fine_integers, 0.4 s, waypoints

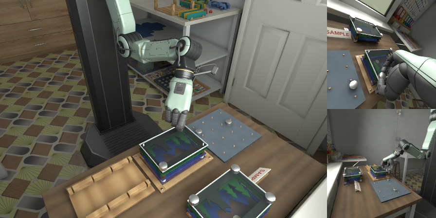R 624 -11 791, 0 0 -100, 61 -79 0, 9, tips 21 36 129, 25 74 131, 8 54 84, -13 51 75. Base. Camera 1058 -388 1304, -65 45 -61, 57 83 1
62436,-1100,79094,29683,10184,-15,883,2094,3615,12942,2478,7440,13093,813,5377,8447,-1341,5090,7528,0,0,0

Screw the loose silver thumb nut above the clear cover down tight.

62473,-1055,79066,29693,10182,-39,1316,1928,3382,12839,2723,7893,13053,815,5377,8371,-1337,5087,7449,7,0,-1
